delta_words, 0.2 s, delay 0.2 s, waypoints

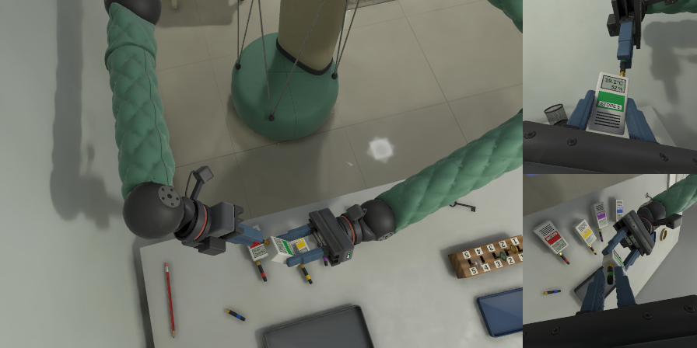R -17 681 104, 69 72 -9, 72 -67 16, 16. L 54 736 88, -94 -14 -32, -35 44 83, 44. Camera 923, 0 95 32, 100 0 0

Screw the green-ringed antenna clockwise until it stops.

R right 1 tipnear 35 ccw 37 tipleft 5 L right 1 tipaway 0 close 10
